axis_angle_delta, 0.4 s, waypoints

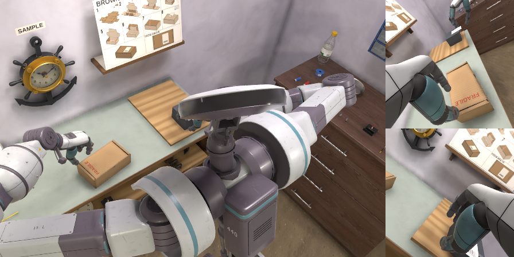R 524 -293 147, 34 5 -94, 93 15 34, 46, tips 21 24 153, 29 94 155, 6 88 155. L 612 176 150, 3 -9 -100, -24 97 -10, 25, tips 21 -27 153, 22 -89 154, 9 -55 93. Base. Camera -292 508 1367, 47 -49 -74, -63 -77 11

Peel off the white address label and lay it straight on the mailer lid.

right position: -2.9 -10.0 -0.4; rotation: 0.07 -0.21 -0.97 7.3; gripper: 2.2; thumb: 0.1 1.2 -0.2; index: 0.0 -1.3 -0.1; middle: 0.0 -0.6 -0.1
left position: 0.0 0.0 0.0; rotation: 0.44 0.89 0.10 0.1; gripper: 2.5; thumb: 0.0 0.0 0.0; index: 0.0 0.0 0.0; middle: 0.0 0.0 0.0
base: 0.0 0.0 0.0
